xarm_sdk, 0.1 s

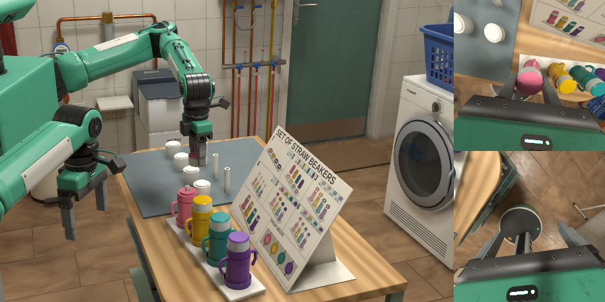R 362 -268 270, 0 0 -100, -21 -98 0, 110. L 524 184 208, 2 0 -100, 51 -86 1, 49. Base. Camera 737 -1224 873, -8 91 -41, 99 10 2
right.set_servo_cartesian([361.5, -268.4, 269.5, 179.8, -0.1, -11.9])
right.set_gripper_position(850)
left.set_servo_cartesian([523.8, 184.4, 208.5, 179.4, -0.8, 30.4])
left.set_gripper_position(381)
base.move(0.0, 0.0, 0.0)

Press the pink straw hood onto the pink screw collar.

right.set_servo_cartesian([361.6, -268.6, 269.5, 179.8, -0.1, -11.9])
left.set_servo_cartesian([503.8, 151.4, 196.8, 179.9, -0.5, 32.9])
left.set_gripper_position(304)
